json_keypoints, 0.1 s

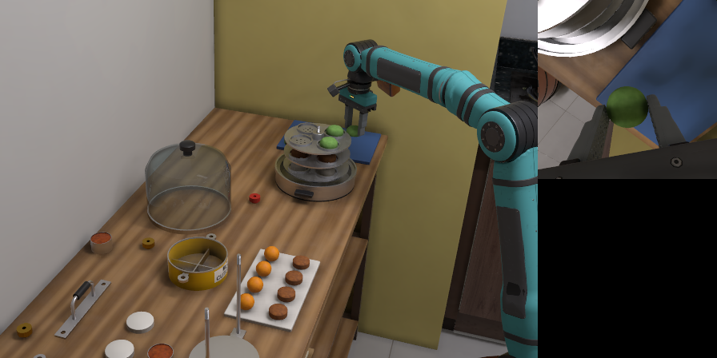R 474 -638 103, 0 0 -100, 64 -77 0, 45. Camera 660 1252 1019, 3 -86 -50, -100 -5 3
{"arm": {"points": [474.2, -637.7, 223.3, 453.6, -613.4, 103.1, 495.1, -662.9, 103.4]}}

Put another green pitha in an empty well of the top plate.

{"arm": {"points": [512.6, -612.6, 276.6, 498.1, -585.3, 156.5, 526.9, -640.8, 156.7]}}
